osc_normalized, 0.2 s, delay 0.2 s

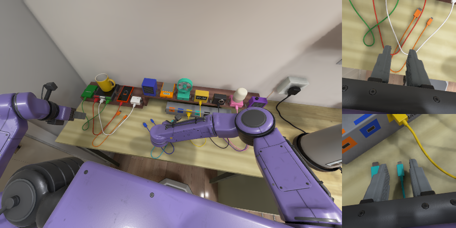R 452 75 33, 68 -23 -70, -33 -94 0, 36. L 297 495 197, 43 5 -90, 11 -99 0, 28. Base. Head 16 57. Camera 117 19 680, 52 15 -84, 28 -96 0

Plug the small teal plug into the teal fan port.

[0.004, 0.000, -0.015, 0.000, 0.000, 0.000, 0.23, 0.000, 0.000, 0.000, 0.000, 0.000, 0.000, 0.40, 0.000, 0.000, 0.000, 0.000, 0.000]
